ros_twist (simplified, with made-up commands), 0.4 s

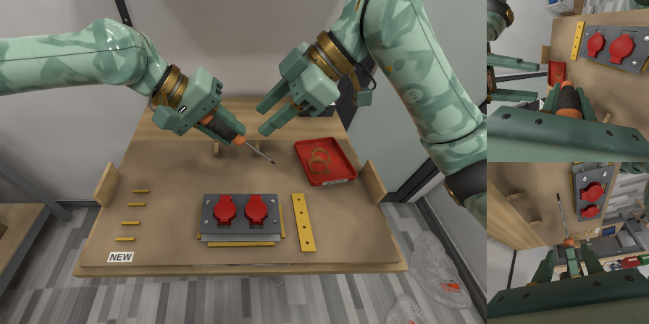R 467 -39 247, -1 63 -78, -100 -3 -2, 49. L 466 21 209, 2 -70 -71, 3 71 -70, 29. Base. Head 0 50. Camera 151 0 499, 64 0 -77, 0 -100 0

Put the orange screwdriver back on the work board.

right_twist: {linear: {x: 0.000, y: 0.009, z: -0.012}, angular: {x: 0.00, y: 0.00, z: 0.00}}
right_gripper: {position: 0.049}
left_twist: {linear: {x: 0.001, y: 0.000, z: 0.000}, angular: {x: 0.00, y: 0.03, z: 0.04}}
left_gripper: {position: 0.000}
cmd_vel: {linear: {x: 0.000, y: 0.000}, angular: {z: 0.000}}
head: {pan: 0.00, tilt: 0.00}
